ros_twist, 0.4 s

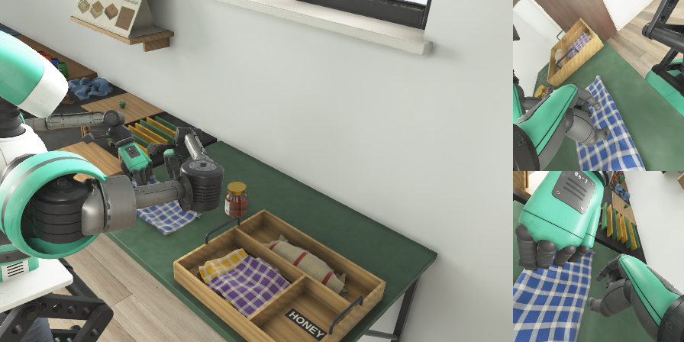R 529 113 83, 0 -1 -100, 28 96 -1, 23, tips 15 21 124, 15 73 125, 7 44 74, -10 40 66, -21 39 60. L 412 155 75, 0 0 -100, 0 100 0, 23, tips 15 -21 124, 15 -73 126, 6 -44 74, -10 -41 66, -22 -39 60. Base. Camera -208 -934 888, 62 58 -52, 70 -71 5

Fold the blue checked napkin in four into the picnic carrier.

right_twist: {linear: {x: -0.007, y: 0.049, z: -0.078}, angular: {x: 0.01, y: -0.01, z: 0.48}}
right_gripper: {position: 0.023}
right_thumb: {thumb_x: 0.000, thumb_y: 0.000, thumb_z: 0.000}
right_index: {index_x: 0.000, index_y: 0.000, index_z: 0.000}
right_middle: {middle_x: 0.000, middle_y: 0.000, middle_z: 0.000}
right_ring: {ring_x: 0.000, ring_y: 0.000, ring_z: 0.000}
right_little: {little_x: 0.000, little_y: 0.000, little_z: 0.000}
left_twist: {linear: {x: -0.015, y: -0.024, z: -0.063}, angular: {x: 0.00, y: 0.00, z: 0.00}}
left_gripper: {position: 0.023}
left_thumb: {thumb_x: 0.000, thumb_y: 0.000, thumb_z: 0.000}
left_index: {index_x: 0.000, index_y: 0.000, index_z: 0.000}
left_middle: {middle_x: 0.000, middle_y: 0.000, middle_z: 0.000}
left_ring: {ring_x: 0.000, ring_y: 0.000, ring_z: 0.000}
left_little: {little_x: 0.000, little_y: 0.000, little_z: 0.000}
cmd_vel: {linear: {x: 0.000, y: 0.000}, angular: {z: 0.000}}
